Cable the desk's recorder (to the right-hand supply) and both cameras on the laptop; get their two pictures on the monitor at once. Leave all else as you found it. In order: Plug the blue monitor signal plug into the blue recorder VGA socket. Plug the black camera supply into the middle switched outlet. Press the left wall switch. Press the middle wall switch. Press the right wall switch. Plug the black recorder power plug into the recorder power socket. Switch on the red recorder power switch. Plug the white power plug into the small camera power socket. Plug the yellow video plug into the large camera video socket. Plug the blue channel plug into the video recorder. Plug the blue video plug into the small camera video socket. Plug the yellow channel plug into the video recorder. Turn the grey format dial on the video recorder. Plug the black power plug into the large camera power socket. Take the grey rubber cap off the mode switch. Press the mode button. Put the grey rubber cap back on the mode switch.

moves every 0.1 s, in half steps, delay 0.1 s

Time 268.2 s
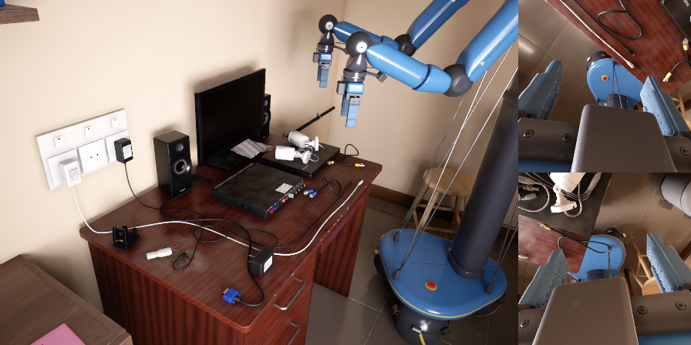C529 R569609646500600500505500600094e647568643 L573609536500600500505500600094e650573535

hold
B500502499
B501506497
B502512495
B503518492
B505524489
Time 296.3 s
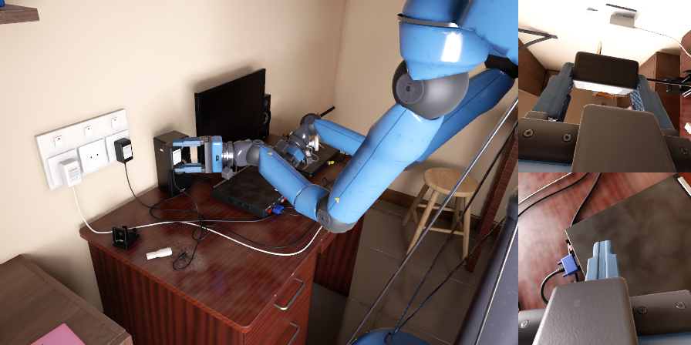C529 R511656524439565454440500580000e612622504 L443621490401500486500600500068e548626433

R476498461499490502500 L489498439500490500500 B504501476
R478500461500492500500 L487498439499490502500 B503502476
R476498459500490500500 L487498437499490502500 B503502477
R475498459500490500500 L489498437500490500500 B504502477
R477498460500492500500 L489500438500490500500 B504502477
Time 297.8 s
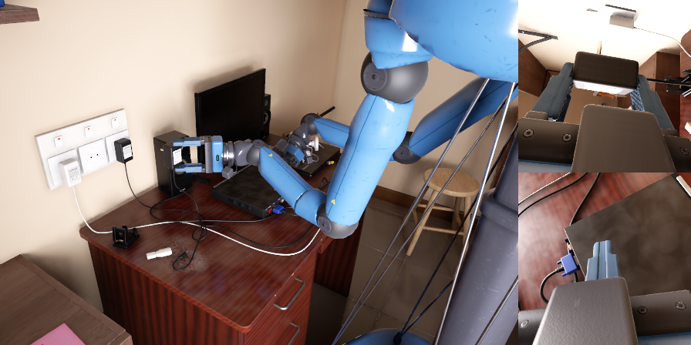C529 R512656525439565454440500580000e612616504 L444621490401500486500600500068e550632435

R487500480500494500500 L492498469502496501500 B502501488
R490500481500496500500 L495500472500496500500 B502501489
R492498483500496500500 L498500477 B501501491
R493498488 L496498481500496502500 B501500493
R494498490 L497498485 B501500494
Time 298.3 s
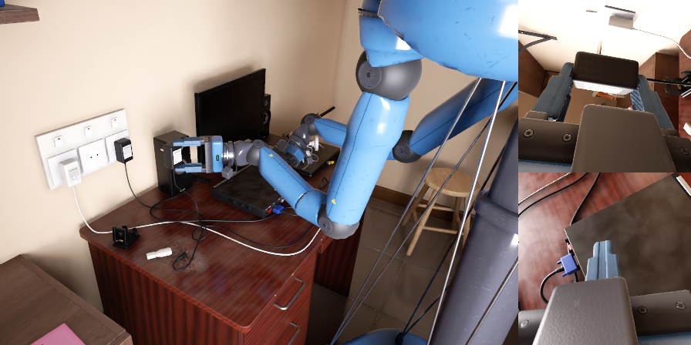C529 R512656525439565454440500580000e612615504 L444621490401500487500600500068e550633435

R497500493500498500500 L498498489500498500500 B501500495
R499500496 L499498494
hold
hold
L468506497
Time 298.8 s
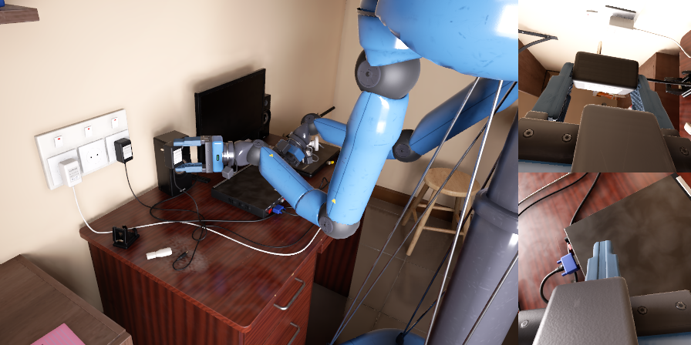C529 R512656525439564454440500580000e612615504 L444621490401500487500600500068e551633436

L435516496
L423520497
L423520497
L425518496
L427518496
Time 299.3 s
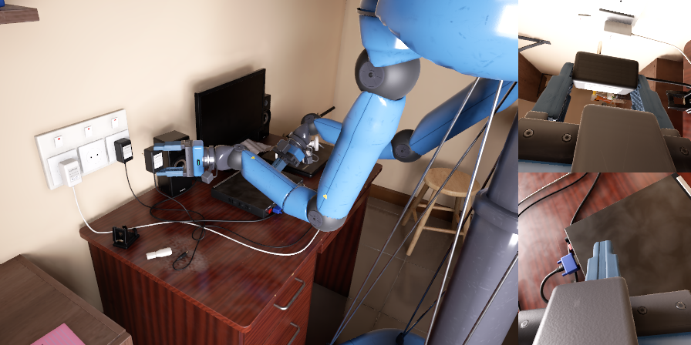C529 R512656525439564454440500580000e612615504 L428625489401500486500600500068e543631441

L425518496
L425518496
L425520496
L425520496
L425518498
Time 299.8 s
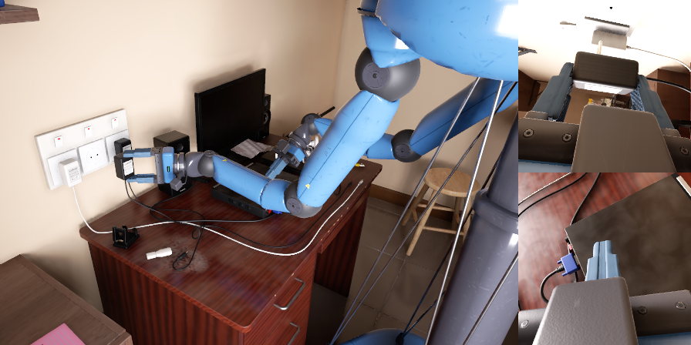C529 R512656525439564454440500580000e612615504 L407630488401500486500600500068e529626448

L431516497500502498500
L458508497
L486502499
hold
hold
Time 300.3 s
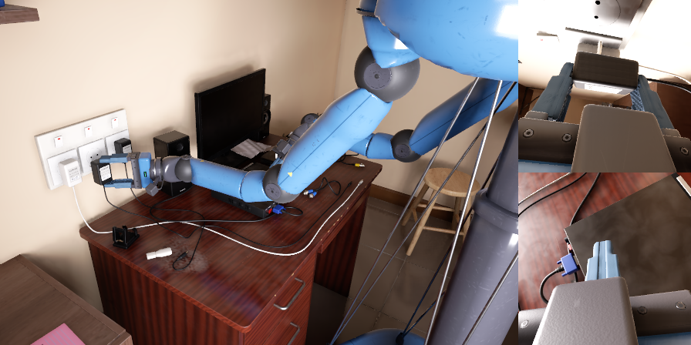C529 R512656525439565454440500580000e612615504 L393634488401500487500600500068e517619452

hold
hold
hold
hold
L502498502
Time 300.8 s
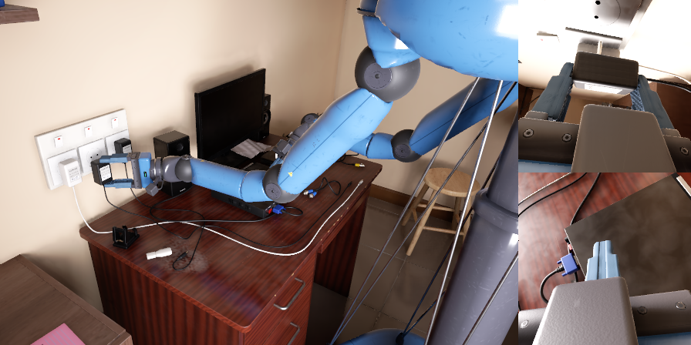C529 R512656525439564454440500580000e612615504 L393634488401501487501600500068e517619452

hold
hold
hold
L503494513
L508488528
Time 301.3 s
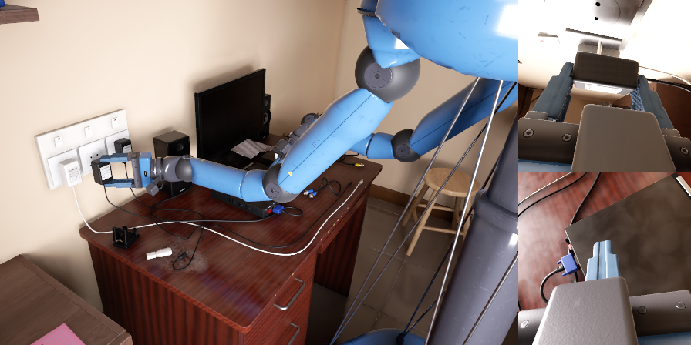C529 R512656525439564454440500580000e612615504 L393634488401501487501600500068e517619453

L505488532500498500500
L498492526
L492494519
L487498511
hold
